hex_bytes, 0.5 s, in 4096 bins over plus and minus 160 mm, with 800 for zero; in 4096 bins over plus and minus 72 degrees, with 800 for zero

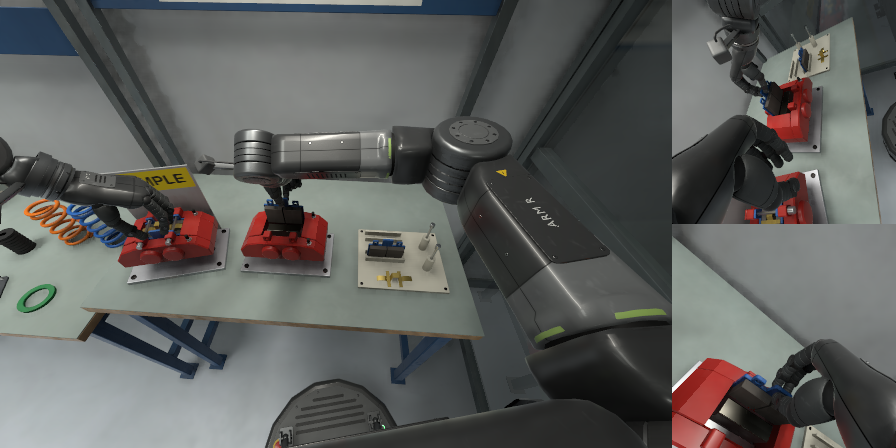R -131 412 437, 2 100 2, 2 -3 100, 0, tips 16 41 123, 23 56 124, 7 55 125, -10 43 56, -22 42 51. L -353 364 300, 0 100 1, -88 1 -47, 20, tips 15 -29 125, 21 -64 126, 4 -64 125, -12 -65 122, -28 -67 109. Base. Head -8 48. Camera 603, 0 75 66, 100 0 0

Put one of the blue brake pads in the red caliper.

7F87FE843800800800FEB80F7FF8018008008007FD7F47F9800800800800800800800800800800800800CAB800800800800800800800800800800800800800800800800800800800800
